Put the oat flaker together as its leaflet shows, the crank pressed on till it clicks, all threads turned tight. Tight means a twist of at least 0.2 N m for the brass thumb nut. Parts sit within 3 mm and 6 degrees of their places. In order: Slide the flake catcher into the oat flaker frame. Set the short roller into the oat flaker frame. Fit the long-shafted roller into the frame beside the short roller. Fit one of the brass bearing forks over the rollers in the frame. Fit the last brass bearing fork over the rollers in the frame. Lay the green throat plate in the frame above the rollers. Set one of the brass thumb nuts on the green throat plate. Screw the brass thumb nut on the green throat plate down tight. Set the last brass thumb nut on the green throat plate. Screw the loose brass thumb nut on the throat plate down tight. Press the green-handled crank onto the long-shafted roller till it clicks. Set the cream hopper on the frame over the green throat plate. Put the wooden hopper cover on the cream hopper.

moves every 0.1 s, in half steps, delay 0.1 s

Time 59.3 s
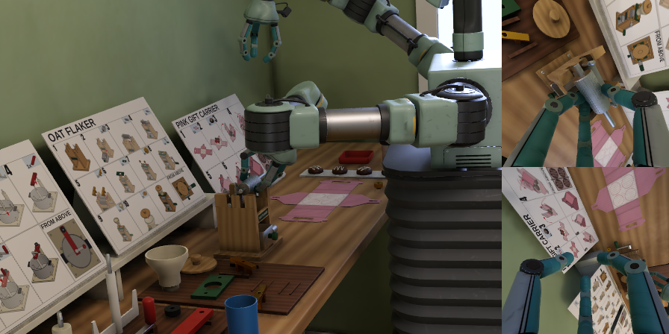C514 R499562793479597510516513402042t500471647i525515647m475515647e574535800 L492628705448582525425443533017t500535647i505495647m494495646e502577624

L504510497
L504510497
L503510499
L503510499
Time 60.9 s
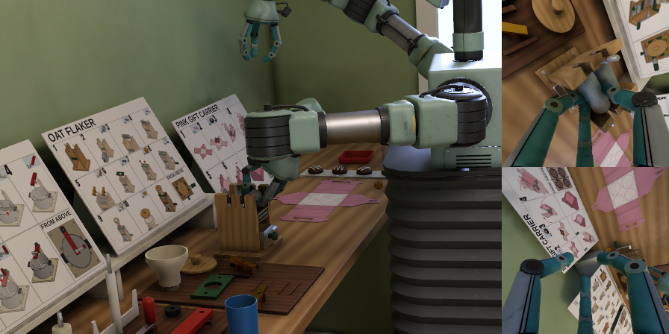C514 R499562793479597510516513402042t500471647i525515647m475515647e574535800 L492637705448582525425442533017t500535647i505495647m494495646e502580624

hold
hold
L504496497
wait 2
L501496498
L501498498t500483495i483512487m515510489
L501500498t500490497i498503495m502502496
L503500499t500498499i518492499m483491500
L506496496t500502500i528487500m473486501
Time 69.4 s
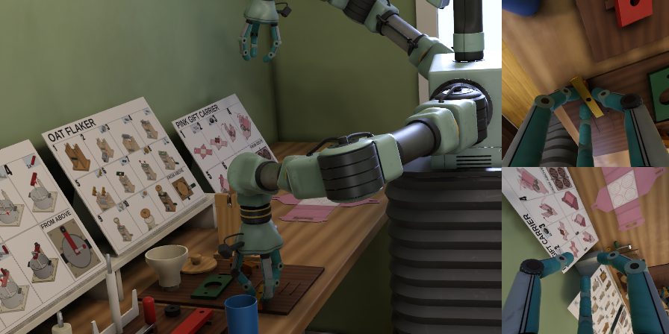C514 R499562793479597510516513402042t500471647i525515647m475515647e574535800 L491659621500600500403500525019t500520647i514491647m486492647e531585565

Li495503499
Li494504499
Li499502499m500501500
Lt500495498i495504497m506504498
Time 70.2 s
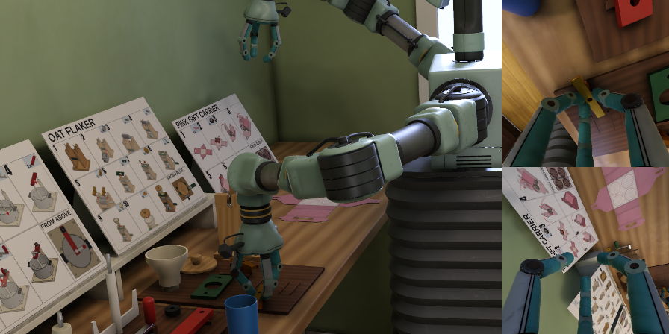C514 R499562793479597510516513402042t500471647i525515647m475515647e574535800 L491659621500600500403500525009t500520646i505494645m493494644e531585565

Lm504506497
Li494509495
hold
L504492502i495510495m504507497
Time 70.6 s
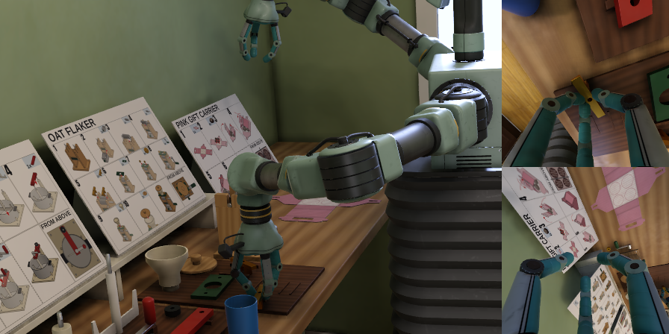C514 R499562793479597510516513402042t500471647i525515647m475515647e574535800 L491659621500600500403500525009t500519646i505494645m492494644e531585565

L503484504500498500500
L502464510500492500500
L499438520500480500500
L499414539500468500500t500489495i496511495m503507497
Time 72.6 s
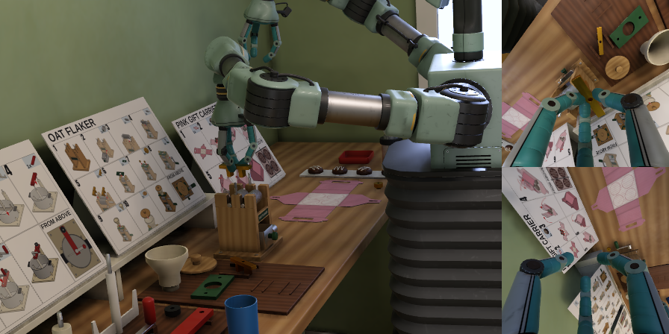C514 R499562793479597510516513402042t500471647i525515647m475515647e574535800 L482611693501600499447500415008t500520646i505495645m493495644e503564625

L497542538501476503500
L499528515
L501514503502496501500
Li492509494m507506495
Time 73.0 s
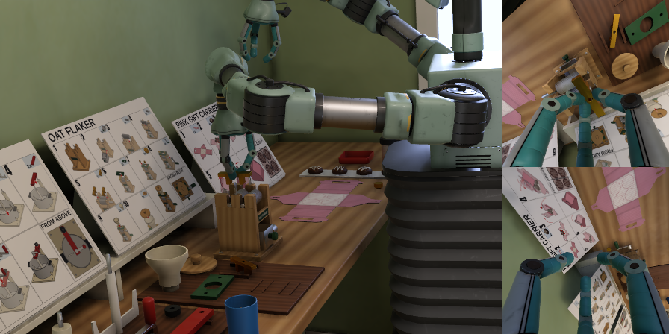C514 R499562793479597510516513402042t500471647i525515647m475515647e574535800 L481618701500600499460499408008t500520646i505495645m493495644e502570635

hold
hold
hold
hold
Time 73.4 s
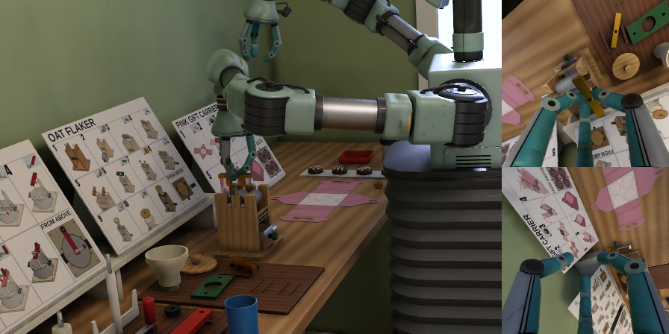C514 R499562793479597509516513402042t500471647i525515647m475515647e574535800 L481618701500600500460500408008t500520646i505495645m493495644e502570635

L501496494
L502498492
hold
hold
hold
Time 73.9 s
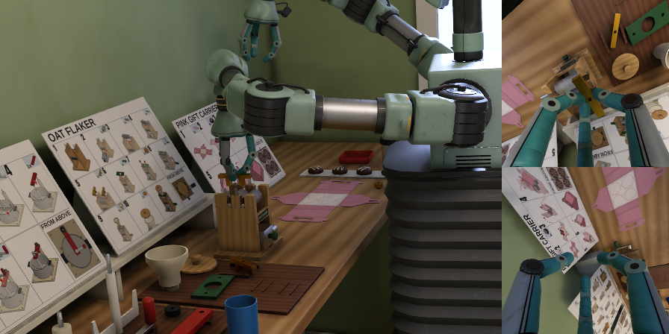C514 R499562793479597510516513402042t500471647i525515647m475515647e574535800 L481618700500600500460500408008t500520646i505495645m493495644e502571634

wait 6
L504498497494500504500
L503500499486502511500
L503504499482502514500
L503508499486502511500
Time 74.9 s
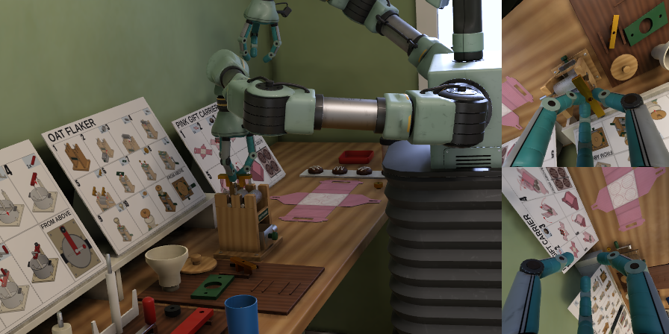C514 R499562793479597510516513402042t500471647i525515647m475515647e574535800 L481618700497600495460495409008t500520646i505495645m493495644e502569636

L503510499
L504512497
L502512496
L502512496
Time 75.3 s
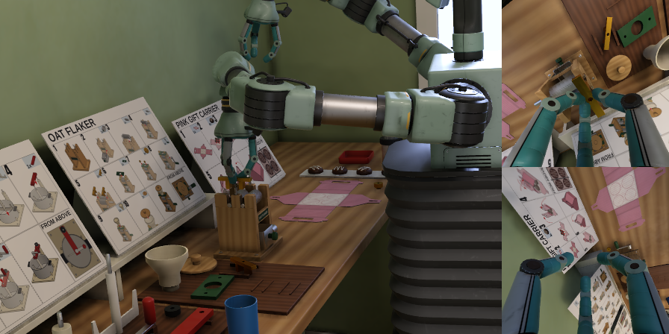C514 R499562793479597509516513402042t500471647i525515647m475515647e574535800 L481620700494599491460489409008t500520646i505495645m493495644e503569638

L502510496
L504512497
L504512497
L504512497
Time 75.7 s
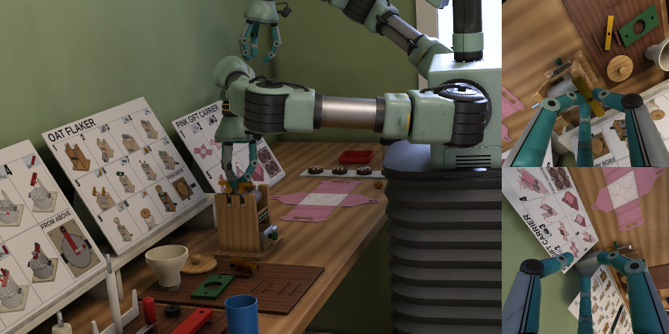C514 R499562793479597510516513402042t500471647i525515647m475515647e574535800 L481623700494599491460489409008t500520646i505495645m493495644e502570638

L502512496
L502512496i492510493m506507495
L502512496
L502512496503500499500
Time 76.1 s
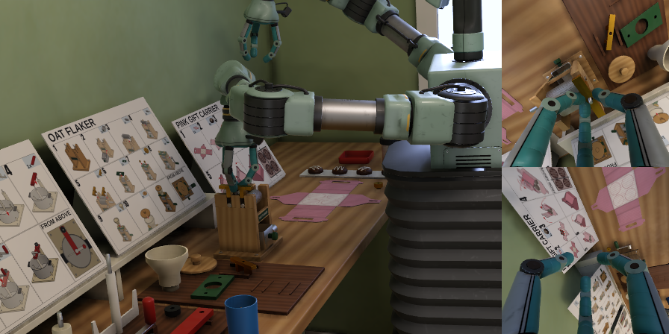C514 R499562793479597510516513402042t500471647i525515647m475515647e574535800 L481626700494599491460489409008t500520646i505495645m493495644e502573637

L502512496505500498500
L502512496508500497500
hold
Li494509495m506506496
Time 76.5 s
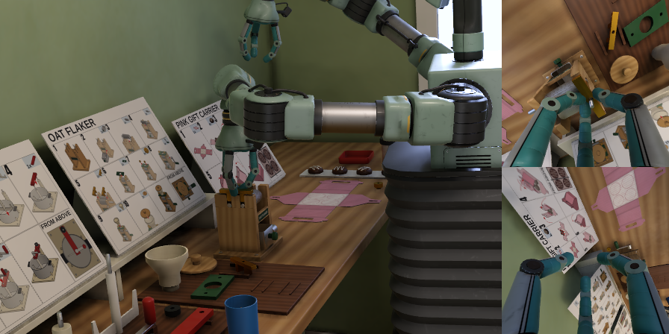C514 R499562793478597509516513402042t500471647i525515647m475515647e574535800 L481627700495600494460492409008t500521646i505496644m493496643e502575636

L501498498497500501500
hold
hold
L502498496
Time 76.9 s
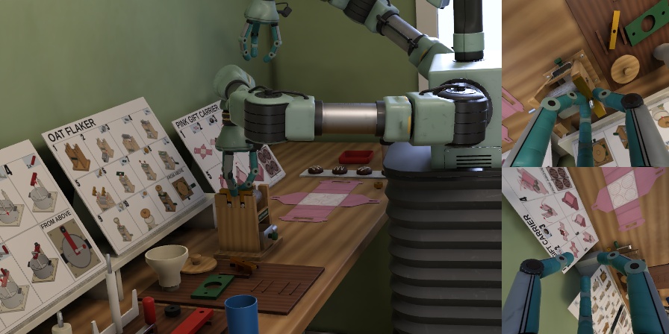C514 R499562793479597509516513402042t500471647i525515647m475515647e574535800 L481627700495600493460492409008t500521646i505496644m493496643e502574636

hold
hold
Lt500493497i496505497m504503498
Lt500499500i499501500m501501500
L502498496500498500500t500501500i501499500m499500500
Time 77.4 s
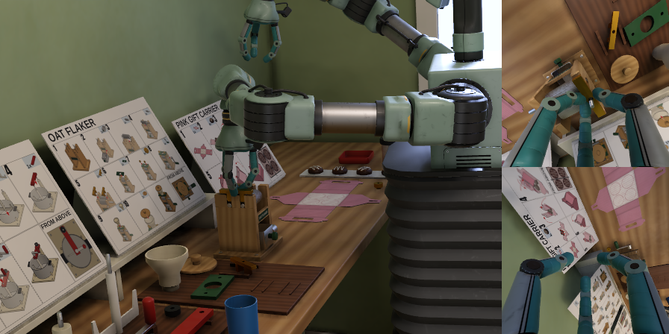C514 R499562793479597509516513402042t500471647i525515647m475515647e574535800 L481627700495600493460491409008t500521647i505496644m493495644e502574636

Lt500502500i502499500m498499500
Lt500503500i504499500m497499500
Lt500506499i509496500m491496500
Lt500508500i518491501m485492501
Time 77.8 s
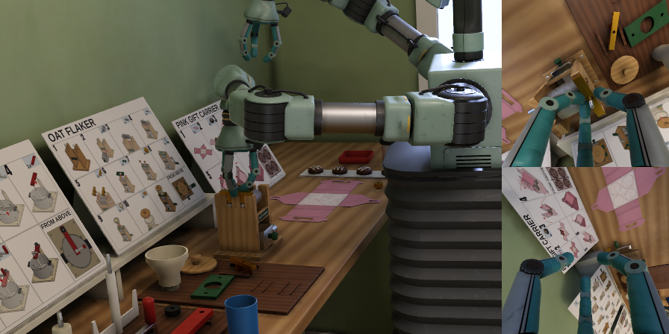C514 R499562793479597509516513402042t500471647i525515647m475515647e574535800 L481627700495600493460491409014t500524647i508494644m490494644e502574636

Lt500504500i517491502m486492502
Lt500500501i511495502m492495502
L503494499t500498500i504499501
L503488499
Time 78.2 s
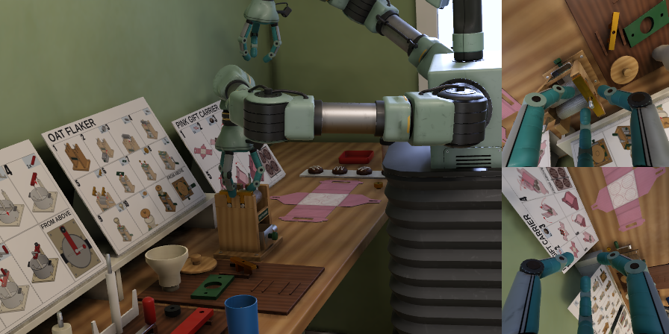C514 R499562793479597510516513402042t500471647i525515647m475515647e574535800 L481627700495600493460491409040t500529647i524486646m477486646e502574636

L503478499
L504464500
L505452498500504500500
L506440492501508498500
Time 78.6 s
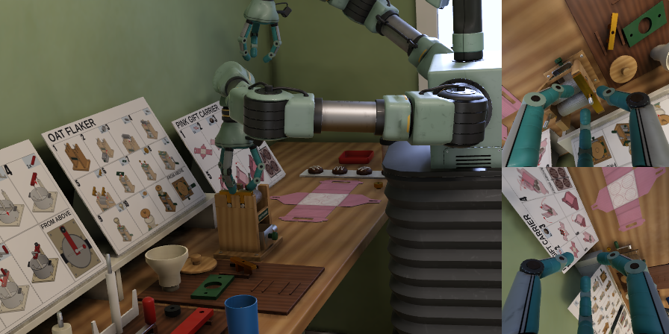C514 R499562793479597510516513402042t500471647i525515647m475515647e574535800 L481625700495600493460491409040t500528647i525486646m476486646e502572637

L505442476501516498500t500502500i501499500m498499500
L505452453502526496500
L505476431503534495500
L505506411505540494500
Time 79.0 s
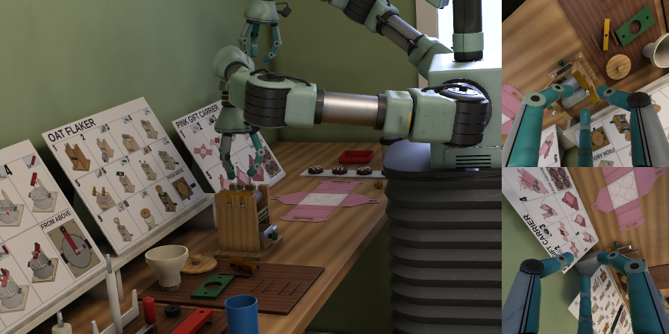C514 R499562793478597509516513402042t500471647i525515647m475515647e574535800 L482615697495600494451492413042t500529647i525486646m475485646e503565631

L506538401505540494500
L505564398505538494500
L504580404504536495500
L504594415504534495500
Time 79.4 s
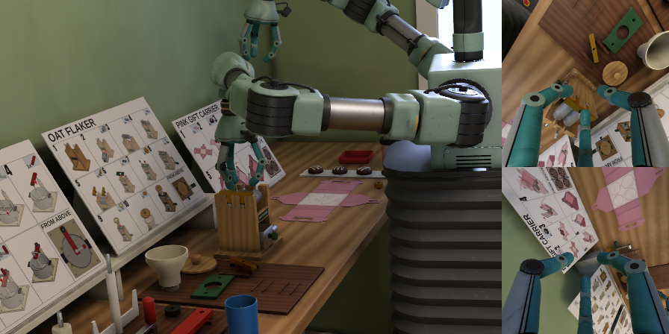C514 R499562793479597510516513402042t500471647i525515647m475515647e574535800 L482621681498600497433497426043t500530647i526485646m474485646e504571613

L504602428504532497500
L503606444504526497500
L504596460501520498500
L503576475501512498500
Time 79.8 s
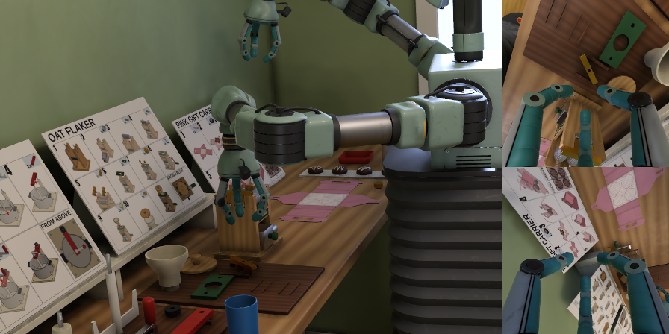C514 R499562793479597510516513402042t500471647i525515647m475515647e574535800 L483639670499600500421499439043t500530647i526485646m474485646e507582602

L504550487
hold
hold
hold
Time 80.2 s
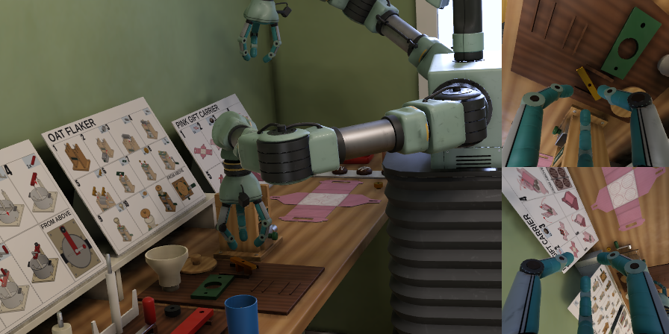C514 R499562793479597510516513402042t500471647i525515647m475515647e574535800 L483647667500600500418500442043t500530647i526485646m474485646e507586601

hold
L501498498
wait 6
L504496502
hold
hold
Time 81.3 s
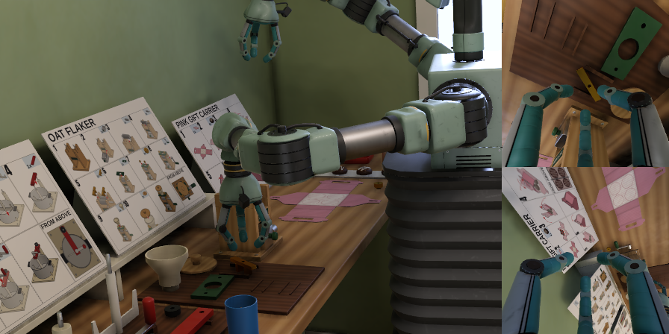C514 R499562793479597510516513402042t500471647i525515647m475515647e574535800 L483647667500600500419500442043t500530647i526485646m474485646e507586601

L502498501
hold
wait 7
L501504498
L501514498
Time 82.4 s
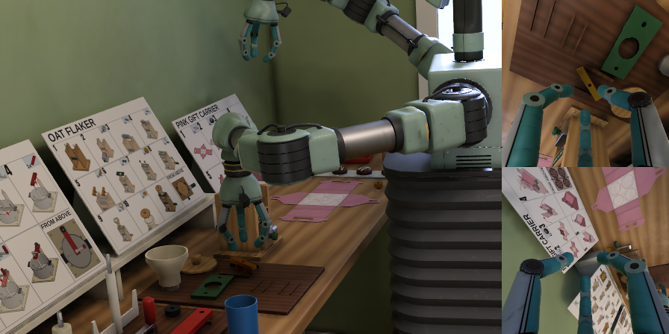C514 R499562793479597510516513402042t500471647i525515647m475515647e574535800 L483647668500600500418500442043t500530647i526485646m474485646e507586601

L501530498
L501542498
L501546498t500496499i495502499m504502499
L501544498t500498500i499501500m501501500
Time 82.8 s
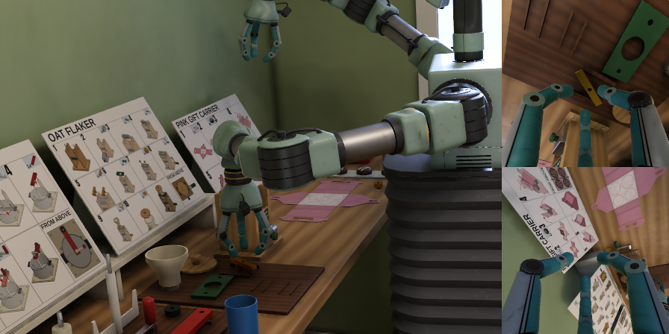C514 R499562793479597510516513402042t500471647i525515647m475515647e574535800 L483654667500600500418500442042t500529646i525486646m475485646e507590601

L501532498t500496499i495503499m504503499
L503520499t500498501i498501501m501501501
L503508499t500496501i497502501m503502501
Lt500496501i497502501m503501501
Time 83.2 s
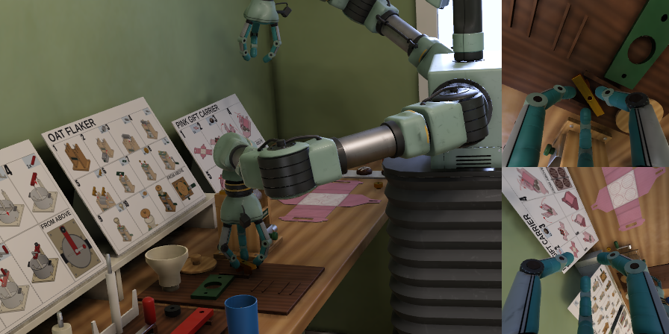C514 R499562793479597510516513402042t500471647i525515647m475515647e574535800 L483658667500600500418500442035t500526647i522488646m477487646e507592601

Lt500494500i495503500m504502500
Lt500494500i495503500m505503500
Lt500499500i495503500m505503500
Li495503500m505503500
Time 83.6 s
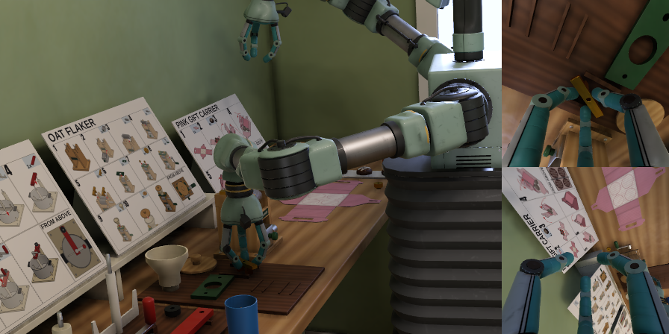C514 R499562793479597510516513402042t500471647i525515647m475515647e574535800 L483659667500600500418500442024t500519647i517490647m482490647e508593601

Li495503500m505503500
Li494503499m505503499
Li494503499m505503499
Li499501499m505503499
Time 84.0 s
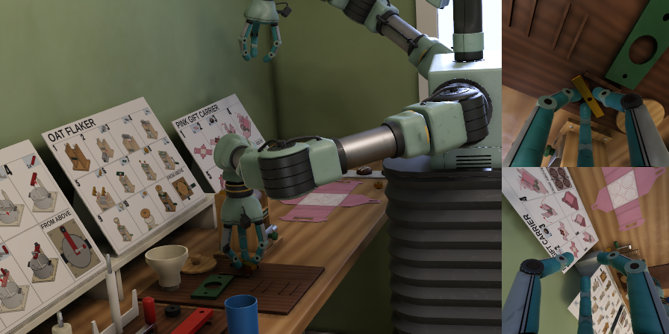C514 R499562793479597510516513402042t500471647i525515647m475515647e574535800 L483658667500600500418500442017t500521647i511493647m487493647e508593601

Lt500499499m504502500
Lm504502500
Lm504503500
Lm505504500
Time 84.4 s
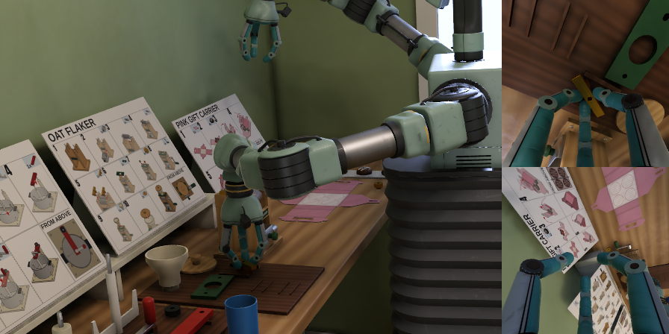C514 R499562793479597510516513402042t500471647i525515647m475515647e574535800 L483658667500600500418500442014t500522647i511493646m491494647e508593601

Lm505504499
Lt500496499i497502499m504503497
Lt500491497i492505496m508506494
Lt500487495i487507493m511508491
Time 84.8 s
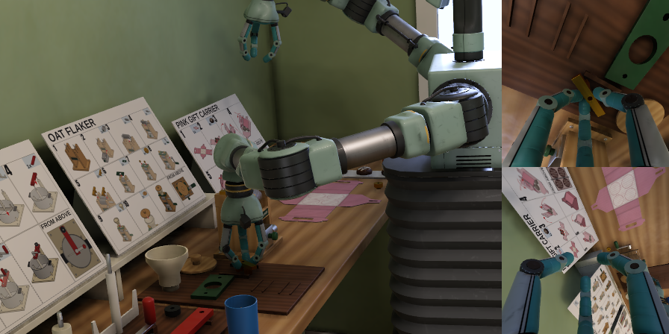C514 R499562793479597510516513402042t500471647i525515647m475515647e574535800 L483659667500600500418500442010t500521647i509494646m495495646e508593601

Lm510509492
Lt500487494i489507493
L502492501
L502486501
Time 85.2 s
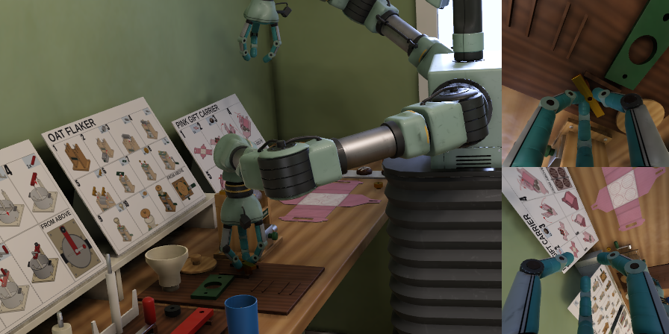C514 R499562793479597510516513402042t500471647i525515647m475515647e574535800 L483659667500600500418500442008t500520647i507495645m496495646e508593601

L503466504
L504442506500496500500
L505416513500492500500
L506394525500486500500t500488495m509510493
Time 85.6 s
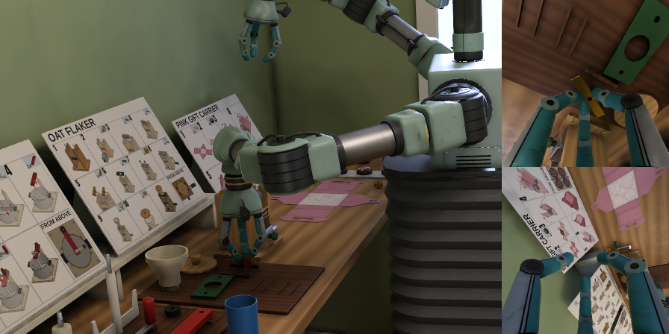C514 R499562793479597510516513402042t500471647i525515647m475515647e574535800 L483653668500600500419500441008t500520646i507495645m496495646e507591602

L508382537500482500500
L509378549500480500500
L511382559500480500500
L511386568500480500500
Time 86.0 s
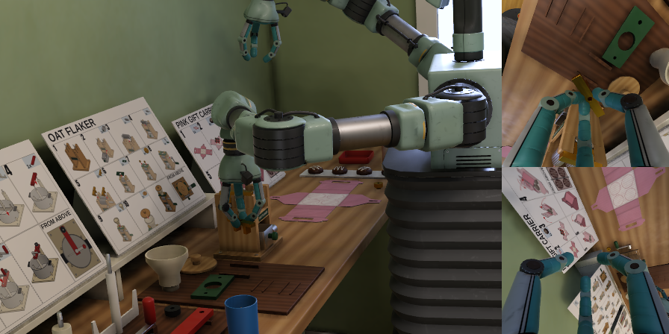C514 R499562793479597510516513402042t500471647i525515647m475515647e574535800 L484632675500600500426500432008t500520647i507495645m495495646e505578608

L512392577500478500500
L513396582500478500500
L515404588500478500500m508510494
L516410595500478500500
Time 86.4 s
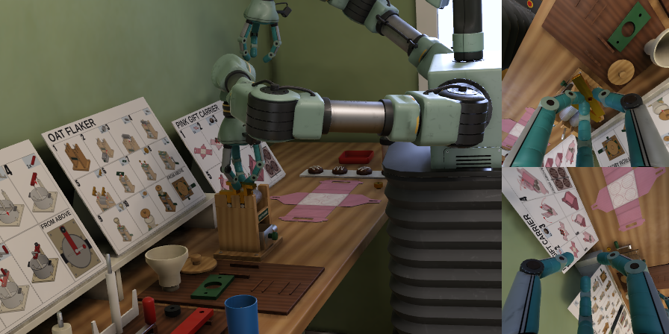C514 R499562793479597510516513402042t500471647i525515647m475515647e574535800 L485617687500600500434500425008t500520647i507495645m495495646e504570618

L517422602500474500500t500488495m512509492
L518438609500472500500
L517466606500470500500
L515504601502470501500
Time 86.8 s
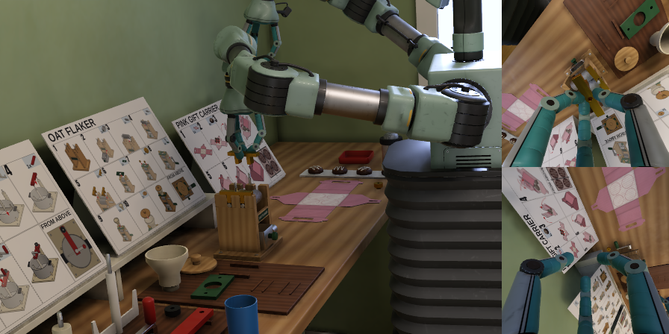C514 R499562793479597510516513402042t500471647i525515647m475515647e574535800 L488604707500600500448500415008t500520647i507495645m496495646e505559640

L513540582502472501500
L511568559502478501500
L507570532
L505556513
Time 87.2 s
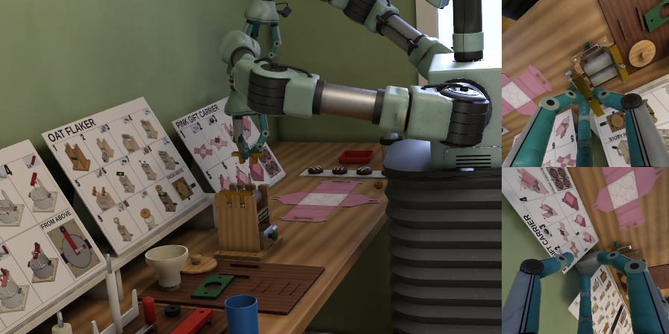C514 R499562793479597509516513402042t500471647i525515647m475515647e574535800 L489611718500600500459500409008t500520647i507495645m496495646e505563649

L503534504
hold
hold
L504498497
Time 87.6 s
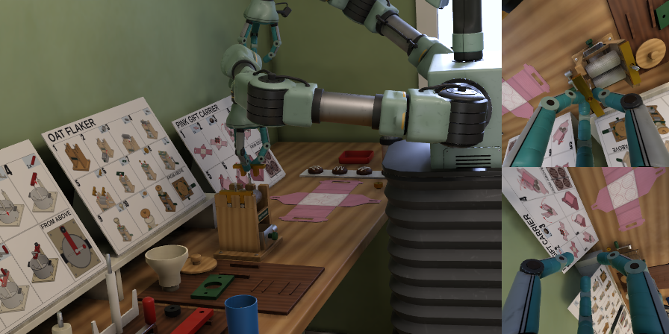C514 R499562793479597510516513402042t500471647i525515647m475515647e574535800 L489618719500600500460500408008t500520647i507495645m496495646e504569651

hold
hold
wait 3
L503496495
hold
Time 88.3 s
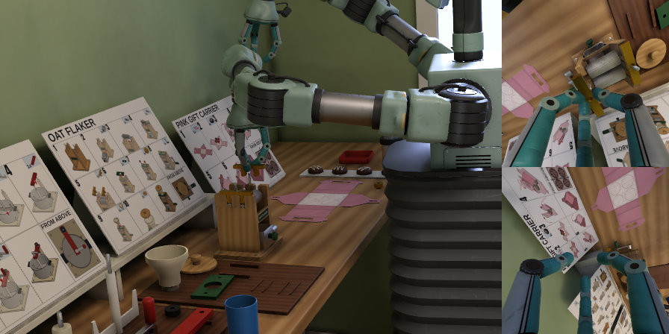C514 R499562793479597510516513402042t500471647i525515647m475515647e574535800 L489618719500600500460500408008t500520647i507495645m496495646e504569651

hold
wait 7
L502498496499498502500
L501500498498498504500
L501504498497498505500
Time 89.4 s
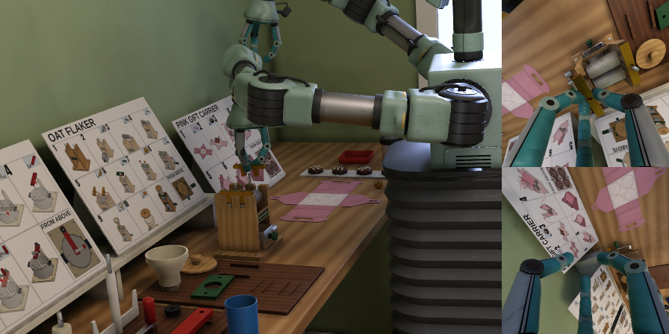C514 R499562793479597509516513402042t500471647i525515647m475515647e574535800 L489618719500600500460500408008t500520647i507495645m496495646e504569651

L501508498e500516504
L502510496
L502512496
L502512496
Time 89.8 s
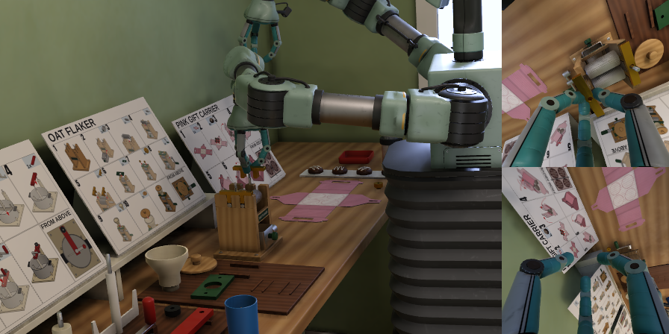C514 R499562793479597509516513402042t500471647i525515647m475515647e574535800 L489620719498600499461498408008t500520647i507495645m496495646e504571651

L502512496
L502512496
L502512496
L502512496
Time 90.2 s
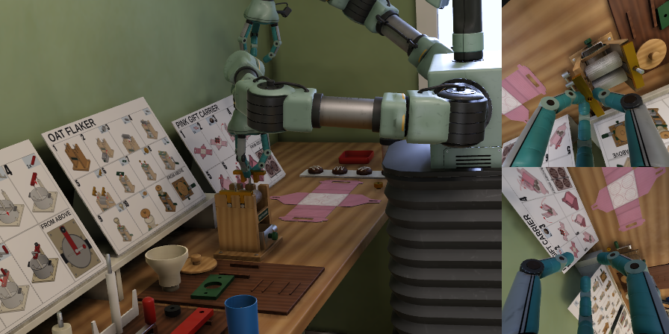C514 R499562793479597509516513402042t500471647i525515647m475515647e574535800 L489622719498600499461498408008t500520647i507495645m496495646e504573651

L502512496
L502512496
L502510496
L504512497
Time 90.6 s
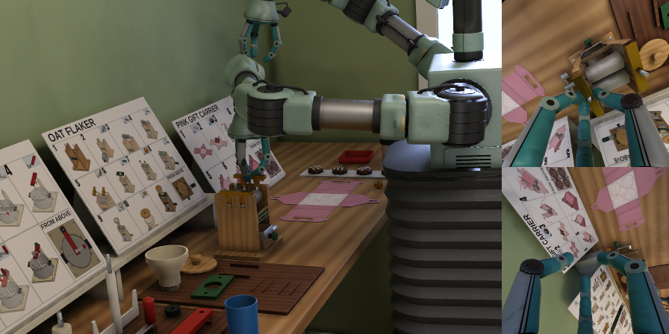C514 R499562793479597509516513402042t500471647i525515647m475515647e574535800 L489625719498600499461498408008t500520647i507495645m496495646e503575651

L504512497499498502500
L504512497496498503500
L503512499494500504500
L503508499
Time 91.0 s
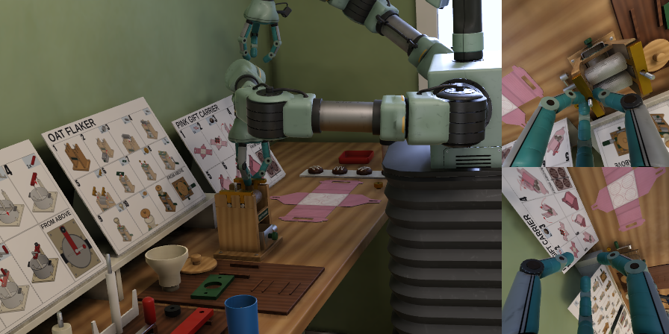C514 R499562793479597509516513402042t500471647i525515647m475515647e574535800 L489627719497600498462497408008t500520647i507495645m496495646e504576651

L502504496
Lm510510492
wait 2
L502500496500498500500t500492497i493504496m507506495
Lt500498499i498501499m502502499
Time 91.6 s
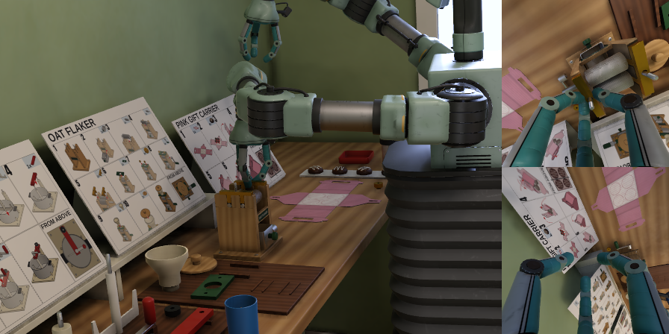C514 R499562793478597509516513402042t500471647i525515647m475515647e574535800 L489628719496600496461495408007t500520647i507495645m496495646e504576652

Lt500501500i501500500m499500500
Lt500503500i502499500m498499500
Lt500503500i503499500m497499500
Lt500505500i506497500m494497500
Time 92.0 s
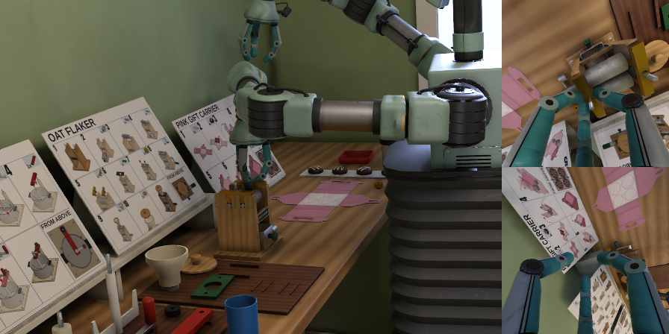C514 R499562793479597509516513402042t500471647i525515647m475515647e574535800 L489628719496600496462495408012t500523647i509494645m494494646e504576652

Lt500509500i514493501m480491500
Lt500506500i513493501m479490500
Lt500501499m487494500
Lt500498500
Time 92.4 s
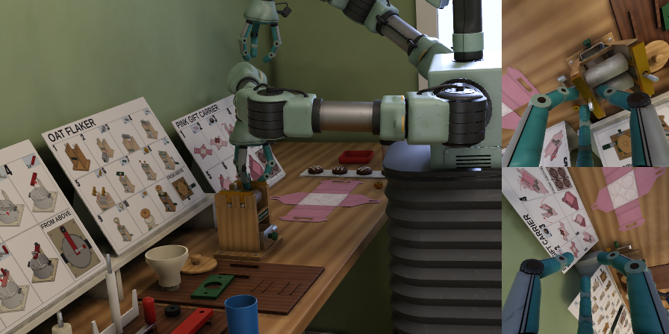C514 R499562793479597510516513402042t500471647i525515647m475515647e574535800 L489628719496600496462495408039t500531647i521488646m477486646e504576652

L503490499t500498500m500501501
L503482499
L503468499m501501500
L504458497
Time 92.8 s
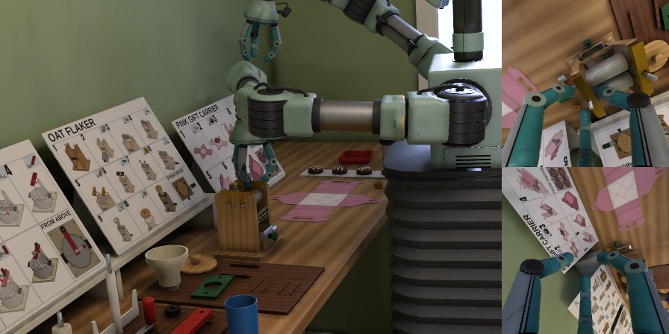C514 R499562793479597509516513402042t500471647i525515647m475515647e574535800 L489627719496600496462495408040t500528647i524486646m475486647e504575652

L504446497
L504440497
L504446497
L503458499
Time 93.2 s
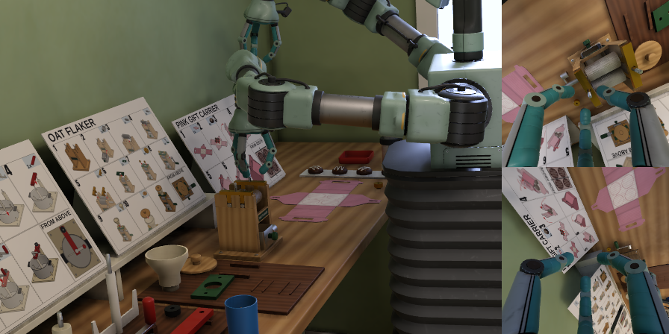C514 R499562793479597510516513402042t500471647i525515647m475515647e574535800 L489619719496600496462495408040t500528647i524486646m476486646e505568653

L504474497
hold
hold
hold
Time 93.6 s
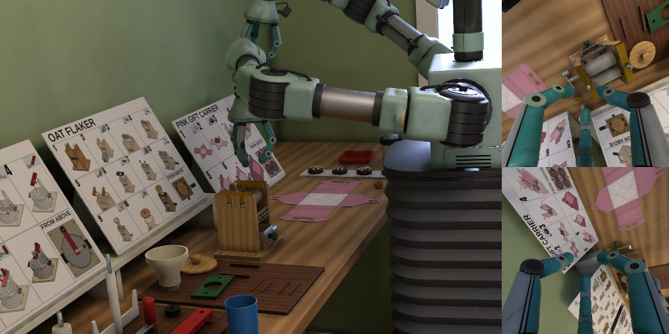C514 R499562793479597509516513402042t500471647i525515647m475515647e574535800 L489615719496600496462495408040t500528647i524486646m476486646e505566653

Li501500500
Lt500507503i507496503m493496503
Lt500525505i522487505m478487505
Lt500541503i537479503m463479503
Lt500541498i539477498m461477498
